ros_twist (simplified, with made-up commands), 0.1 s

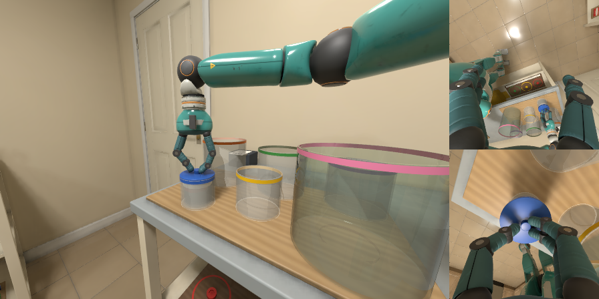R 541 -212 969, -2 1 -100, -51 -86 1, 12, tips 0 -15 144, 12 14 146, -12 14 146. L 387 268 1271, 1 0 -100, 100 -8 1, 126, tips 0 75 145, 12 -74 147, -12 -74 147. Base. Head -35 10. Camera 184 -53 1085, 81 -56 -18, -57 -82 0

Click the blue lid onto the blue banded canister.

right_twist: {linear: {x: 0.003, y: -0.003, z: 0.017}, angular: {x: 0.00, y: 0.00, z: 0.00}}
right_gripper: {position: 0.016}
right_thumb: {thumb_x: 0.000, thumb_y: -0.017, thumb_z: 0.010}
right_index: {index_x: 0.000, index_y: 0.022, index_z: 0.000}
right_middle: {middle_x: 0.000, middle_y: 0.022, middle_z: 0.000}
left_twist: {linear: {x: 0.000, y: 0.000, z: 0.000}, angular: {x: 0.00, y: 0.00, z: 0.00}}
left_gripper: {position: 0.126}
left_thumb: {thumb_x: 0.000, thumb_y: 0.000, thumb_z: 0.000}
left_index: {index_x: 0.000, index_y: 0.000, index_z: 0.000}
left_middle: {middle_x: 0.000, middle_y: 0.000, middle_z: 0.000}
cmd_vel: {linear: {x: 0.000, y: 0.000}, angular: {z: 0.00}}
head: {pan: 0.00, tilt: 0.00}
